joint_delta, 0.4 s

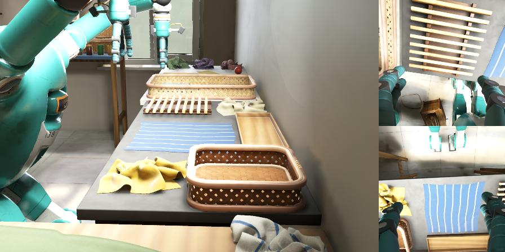R joints 153 60 -75 110 129 -99 -2, 367 -63 251, 0 0 -100, 0 100 0, 126, tips 0 -75 146, 12 74 147, -12 74 147. L joints 153 98 -99 111 -65 100 -40, 442 330 180, 0 0 -100, 11 -99 0, 122, tips 0 70 147, 12 -69 148, -12 -69 148. Torso joints 327. Base. Camera 609 -1269 391, -4 96 -27, 100 4 0

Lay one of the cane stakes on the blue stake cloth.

L489513497525492484603493t500496499i500505499m500505499 B500500500
